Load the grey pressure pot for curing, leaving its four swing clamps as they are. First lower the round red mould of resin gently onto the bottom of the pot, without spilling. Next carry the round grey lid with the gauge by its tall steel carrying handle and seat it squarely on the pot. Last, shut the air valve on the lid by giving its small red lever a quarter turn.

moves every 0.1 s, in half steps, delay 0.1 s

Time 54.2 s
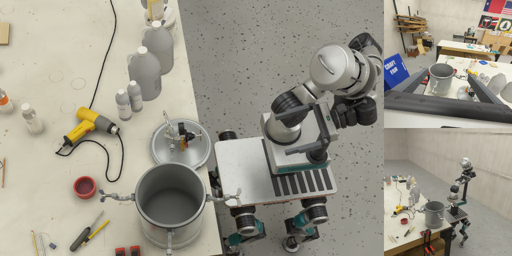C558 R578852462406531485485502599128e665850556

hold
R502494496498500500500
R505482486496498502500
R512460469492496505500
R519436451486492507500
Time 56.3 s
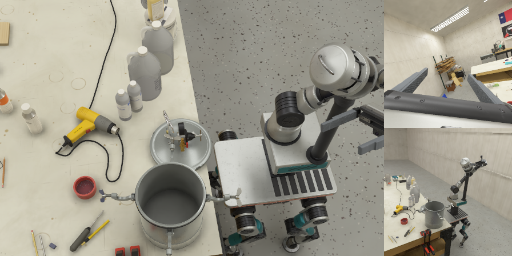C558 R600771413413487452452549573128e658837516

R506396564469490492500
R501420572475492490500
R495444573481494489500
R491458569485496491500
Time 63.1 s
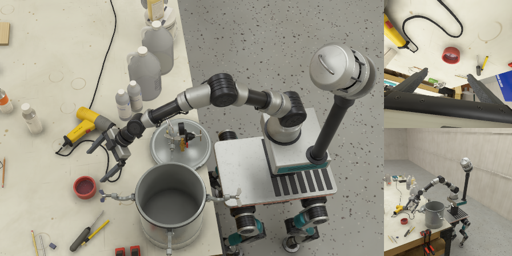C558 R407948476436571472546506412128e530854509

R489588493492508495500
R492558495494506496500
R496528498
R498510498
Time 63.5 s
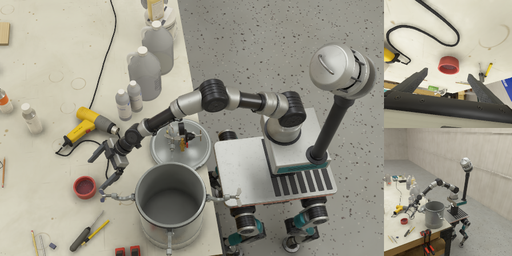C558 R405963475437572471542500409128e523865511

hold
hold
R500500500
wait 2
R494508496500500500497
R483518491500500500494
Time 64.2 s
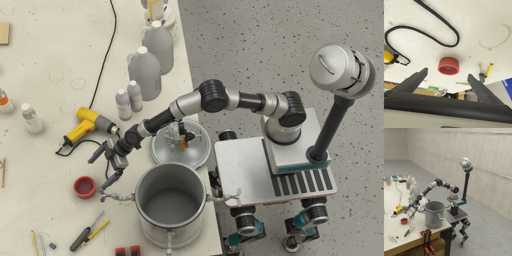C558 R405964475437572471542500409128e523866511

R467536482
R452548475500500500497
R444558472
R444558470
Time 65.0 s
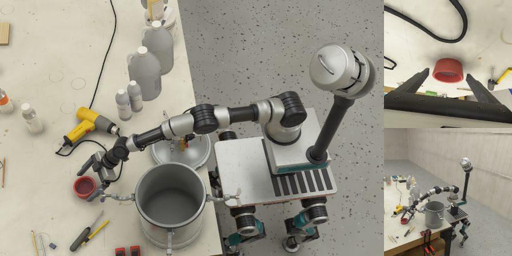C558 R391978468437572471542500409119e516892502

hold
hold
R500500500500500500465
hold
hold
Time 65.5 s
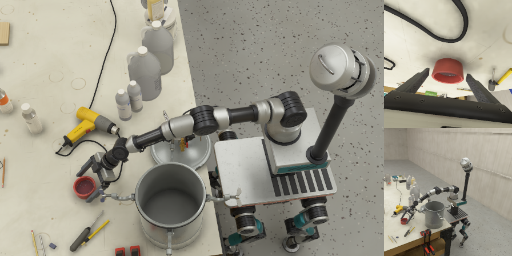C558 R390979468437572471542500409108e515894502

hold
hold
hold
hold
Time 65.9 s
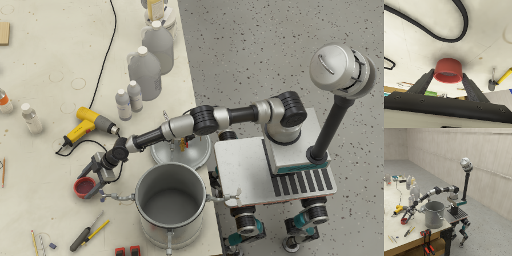C558 R390978468437572471542500409085e516894502

hold
R506494500500498500500
R514486499500494500500e504470506
R530472500500488500500e507442518
R546464499500480500500e510424535
R568466497500470500500e510414561
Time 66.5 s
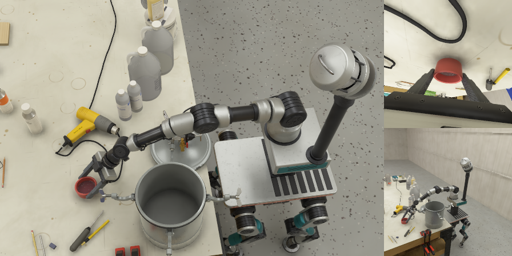C558 R393977468438572469545500411085e516889503

R584474496500464500500e511418579
R596484496500458500500e512430589
R602492493500456500500e512446589
R604498495498454500500e512460583
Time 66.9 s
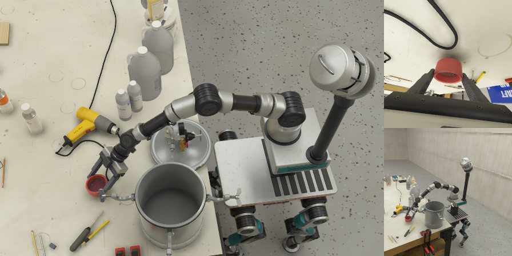C558 R406972467445572458562501421085e518874516

R604500495498454498500e515468575
R600504495498456498500
R592512496500460498500
R576524499500468500500
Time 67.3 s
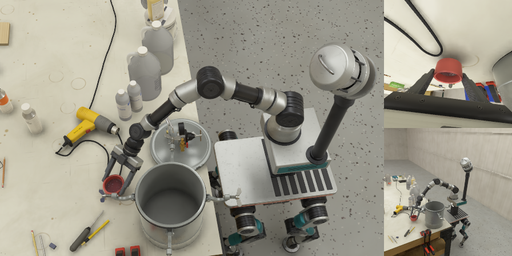C558 R425972466459572444581500441085e521868529

R558532500500476500500
R538532499500484498500
R520524499
R506514502
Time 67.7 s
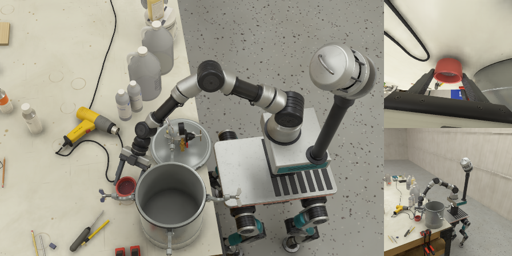C558 R436977466469572438589500455085e521869536

hold
hold
hold
R500502500500500500523
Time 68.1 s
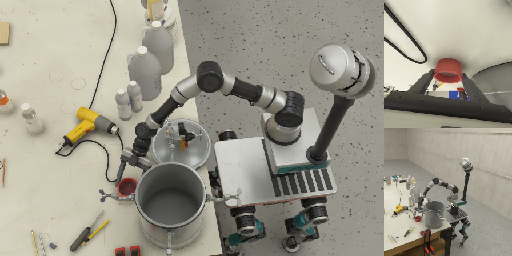C558 R437978466470572438590500457085e520870536

hold
hold
hold
R500500500502500500500
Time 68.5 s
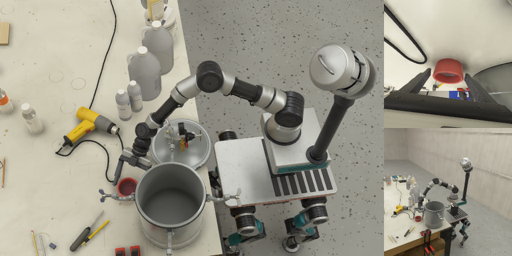C558 R437979466470572438590500457108e520870536

R500502500512500495500
R500504500523500488500
R500508496533500484500
R500512498537500483500
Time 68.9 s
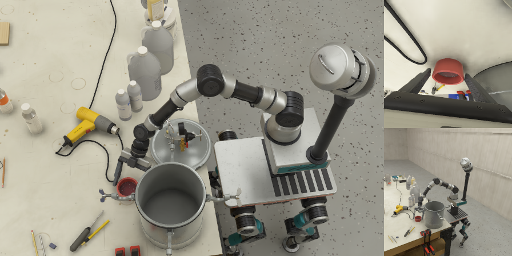C558 R437979466473578444590500457108e520868530

R500512498537500483500
R500512500537500483500
R500508502539500481500
R500506504539500481500
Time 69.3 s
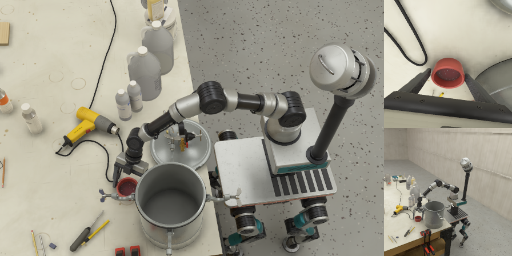C558 R437981466483591463590500457108e522868511

R500502504537500483500
R502502506535500486500
R502500504525500490500
hold
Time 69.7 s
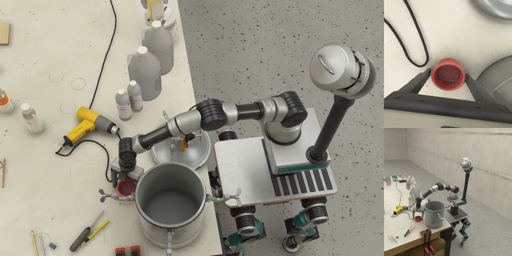C558 R437982466493598484590500457108e522876497

hold
hold
hold
R500500500500500500476
hold
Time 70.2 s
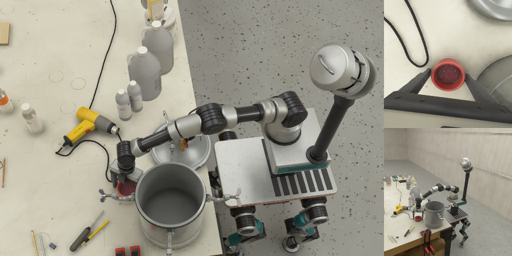C558 R437982467494599488590500457108e521879495

hold
hold
R500502500500500500496
hold
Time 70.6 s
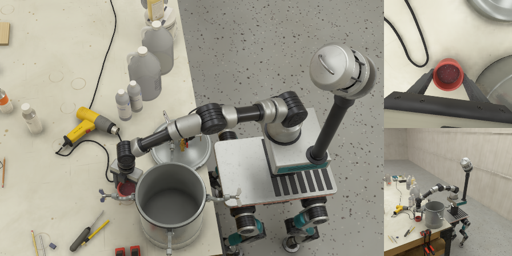C558 R437982467494599488590500457085e521879495

hold
R500492500
R500480500
R500456500500502500500
R502432502
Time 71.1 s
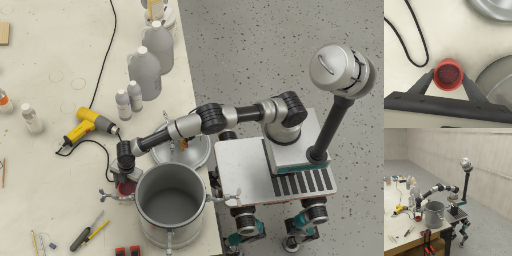C558 R437981467494599488590500457084e522878495

R506406502500506500500
R508386503500508500500
R512374503500512500500
R512370505500514500500
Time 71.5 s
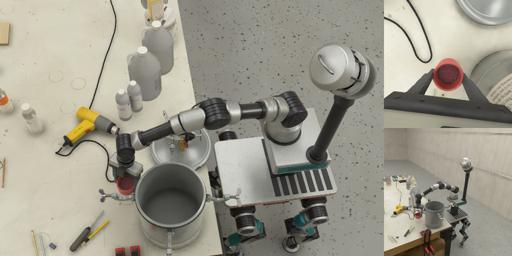C558 R438966467493599488589500454084e525870495

R514368505500514500500e532444500
R514366505500514500500
R512366505500514498500
R512368505500516498500
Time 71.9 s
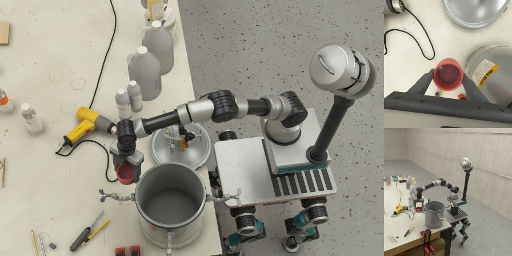C558 R441942468492599488585501447084e531859496

R516370501500516500500
R522374493500516500500
R534390476500516500500
R547412459500516500500
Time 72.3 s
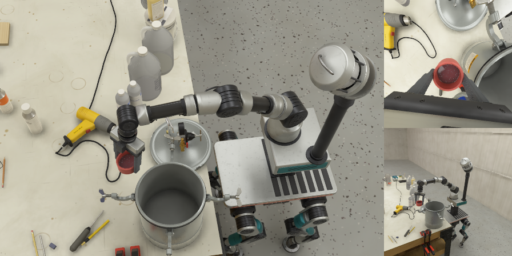C558 R443919468491599489579500439084e535853497

R564444434500516500500
R577468417500516500500
R582490406500516498500
R584500402500516498500
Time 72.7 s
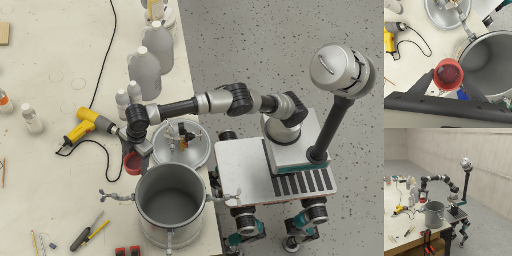C558 R454907458490599490572500431084e544846493

R584504402500516500500
R580506404500514500500
R570506415500512500500e548486463
R558504432500510500500
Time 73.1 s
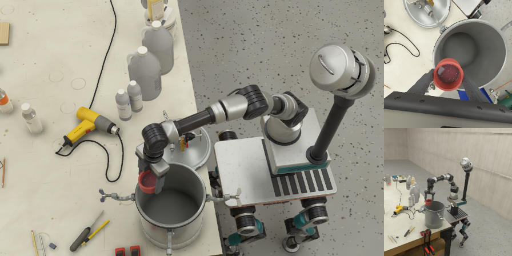C558 R468907440489599491565500424084e554840487

R541504451
R528502468500504498500
hold
hold
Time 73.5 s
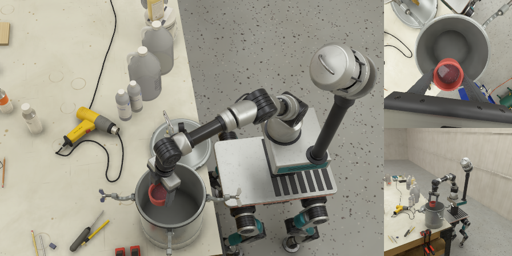C558 R477908430489599492561501421084e560839482

hold
R500498500
hold
hold
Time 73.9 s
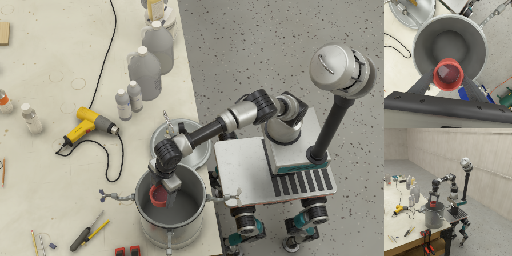C558 R477908429490599492561500421084e560840482

hold
R500510500
R500522500
R500544500
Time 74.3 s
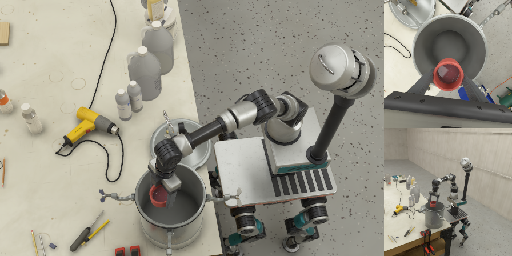C558 R477908429490599492561500421084e560840482

R498564500
R498592500500500502500
R498610500
R500624500
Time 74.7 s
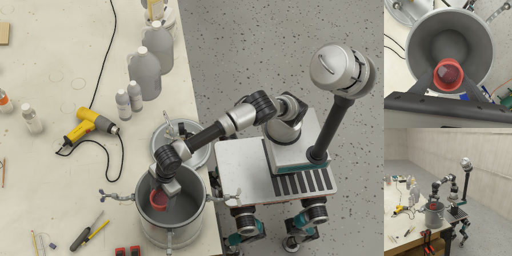C558 R477919429489599492561500421084e559840481

R500626500
R500630500
R500628500e480536473
R500626502e478540471
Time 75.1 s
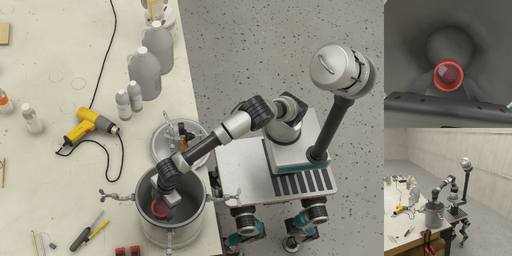C558 R477942429489599492561500421084e557844478

R500618500e476542474
R502602500e477538480
R500580500e481532485
R500556502e485524489
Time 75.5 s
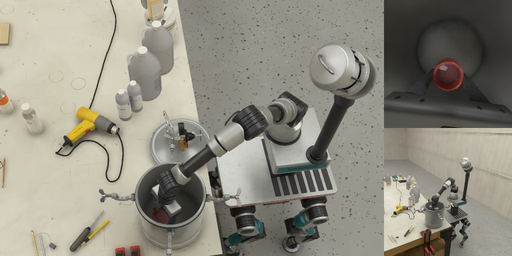C558 R477964429489599492561500421084e553852473

R500536500e491516493
R502522500e494510496
R502514500e496506498
Re498504498
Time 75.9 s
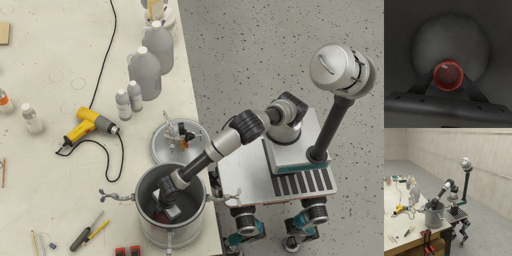C558 R477972429489599492561500421084e551855471

R500502500
hold
hold
R500502500500500500524
hold
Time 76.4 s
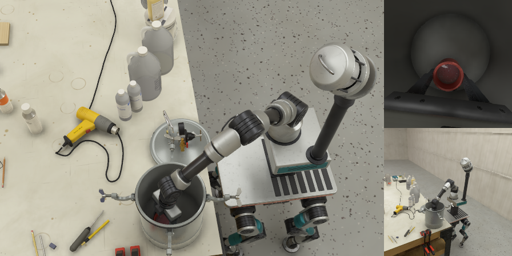C558 R477973429489599492561500421084e550856471

hold
hold
R500492500
R500480500
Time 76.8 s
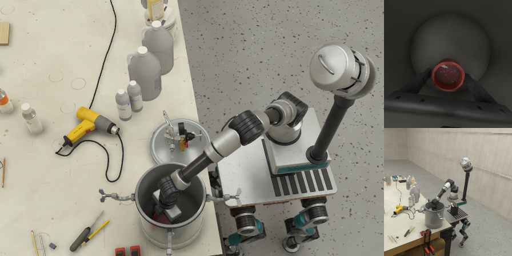C558 R477973429489599492561500421108e550856471

R500458500
R500430500
R500404500500500500497
R500384500
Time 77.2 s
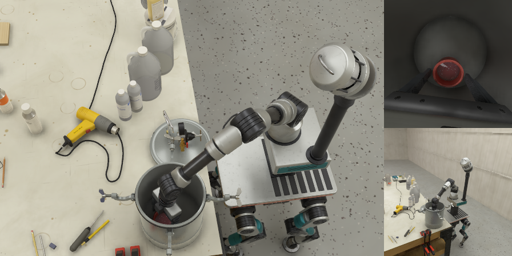C558 R477967429489599492561500421108e552853473

R500376500
R500372500
R500372500500500500497
R500374500
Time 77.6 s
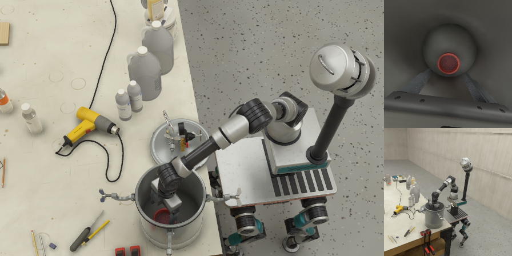C558 R477945429488599491561500421105e557845477

R500374504500502500497
R501376510500506500500e519476517
R501386522496514502495e528470522
R504406536494522506500
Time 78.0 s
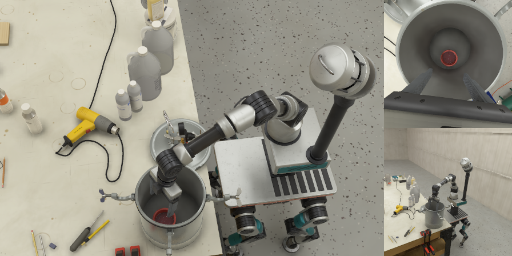C558 R477922430488599491560500420099e560840481

R506432552493530511494
R508460564493536513500
R509480568491540513494
R509490570491540513500
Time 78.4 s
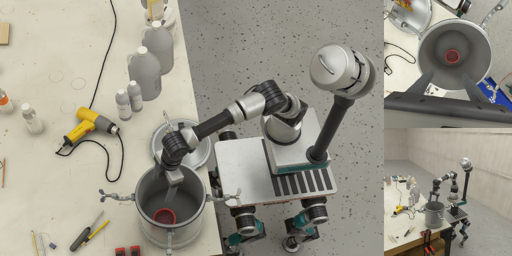C558 R478908438481598490545500411088e568832488

R507492570491540515494
R507494572491540515500
R509494570489540515494
R509494570487540513500
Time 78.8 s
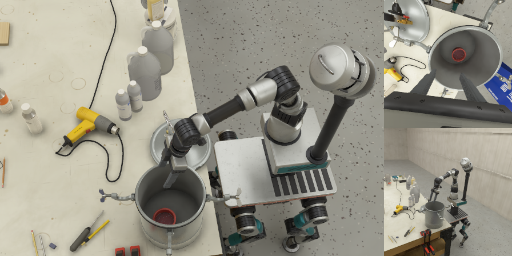C558 R479907450470595490522497402076e578824496

R509492570485540513495
R509492570485538513500
R509492570485538513494
R509494572483538513500
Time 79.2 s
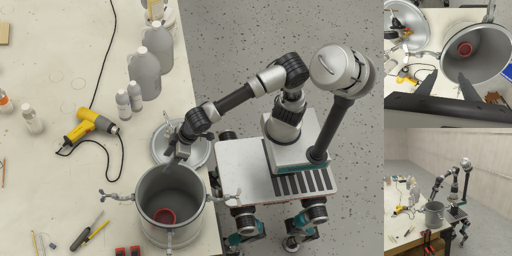C558 R481905463459591490498489401065e587820507

R507494568483536513496
R508494560485532513500
R506494552487528511496
R505496548487526509500
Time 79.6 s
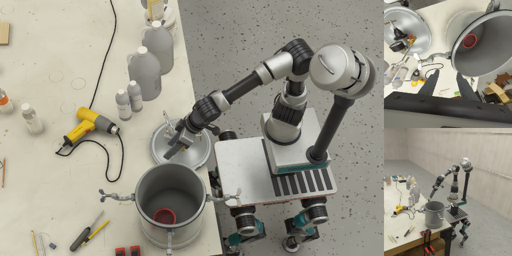C558 R482904475450586491477477405055e593817519

R506498552485526509495
R508500560481530511500
R511504569479534511494
R511508573477536510500
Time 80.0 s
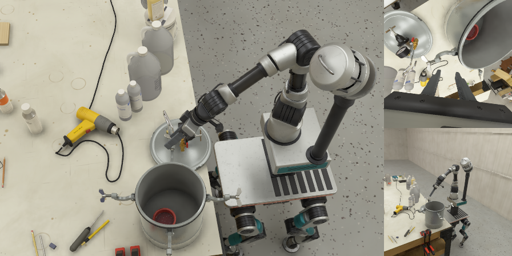C558 R483904485443582492464466413046e598817529

R511512573476536508495
R511518573476536506500e531504540
R513522573474536506496
R513526573474536504500
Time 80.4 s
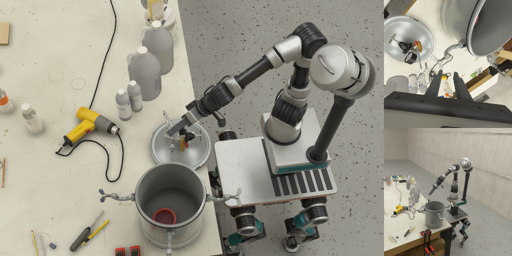C558 R486906498437578494448452429035e604817537

R513528575472534504495
R513532575472534502500
R513534573474534502497
R511534567476532500500
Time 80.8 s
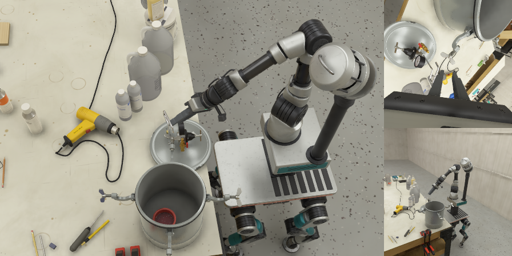C558 R488911511434575495436440451026e609818541

R510530553480526499500
R507522542484518499500
R504514526490510501500
hold
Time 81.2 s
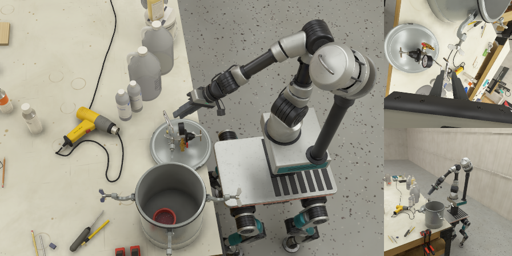C558 R490916522433574496430435471023e611818541

hold
hold
hold
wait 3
R496504500500500502500
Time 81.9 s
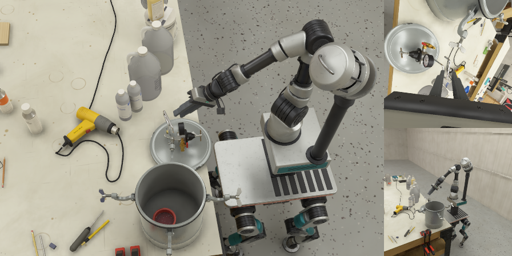C558 R490917523433574495430434473023e611818541

R490510499498500504500
R484516497496500506500
R482518495497500508500
R482516497497500508500
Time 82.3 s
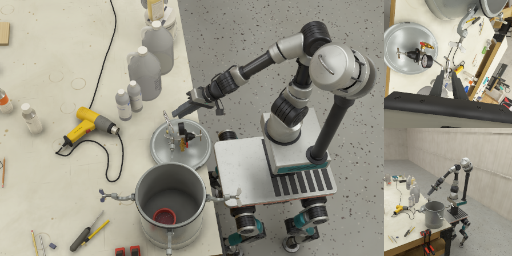C558 R488919523431572494431432474023e609818538

R484514497497500508500
R484514497496500506500
R486514497496500506500
R484516497
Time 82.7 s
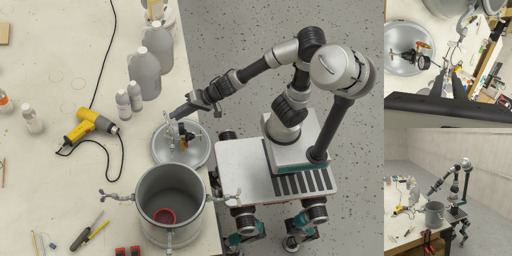C558 R485921522428569493435428475023e605817531

R480518497498500504500
R472524496498500504500
R466530496498500504500
R462534497
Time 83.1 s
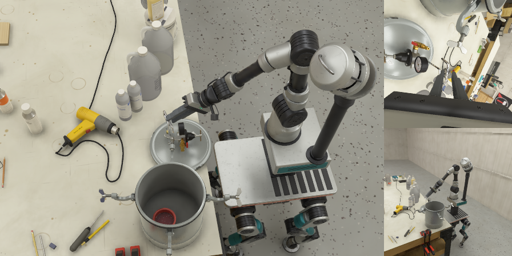C558 R481925522426567492436427476023e598817527

R462534497
R462532497e437510488
R464532496
R468528496
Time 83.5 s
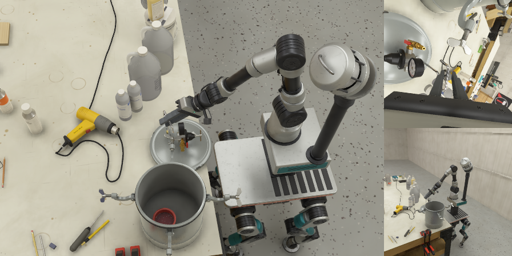C558 R474931521425566492437426477023e586818523

R472524496500500500477
R480518497
R482510497500498500500
R488512499502500496500
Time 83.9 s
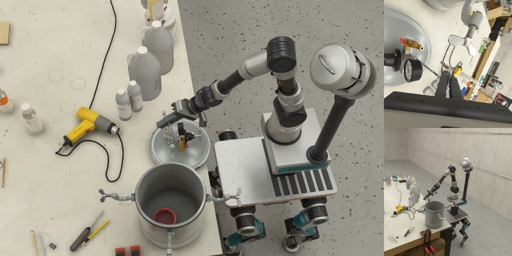C558 R470935521425566492437426476007e578820522

R494514500503500492500
R496518500505500488500
R500520502505500484500
R500520502505500484500
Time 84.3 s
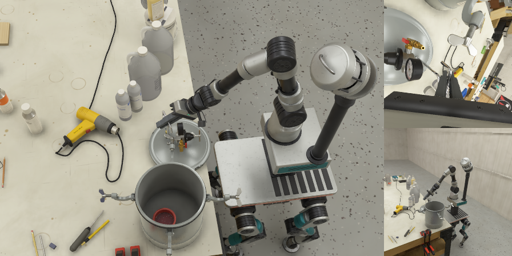C558 R470936521428569493434429474007e578820522

R500520502505500486500
R500520502505500488500
R500518502503500490500
R500518502503500490500
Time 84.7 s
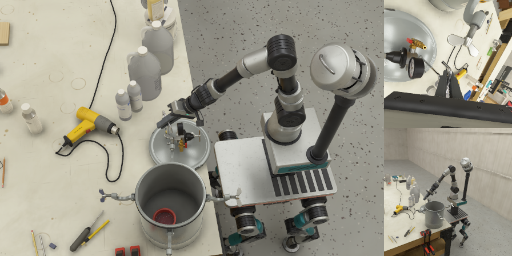C558 R471936521434575495429435472007e578820524

R500518502503500492500
R500518502503500492500
R500518502503500492500
R500518502503500492500
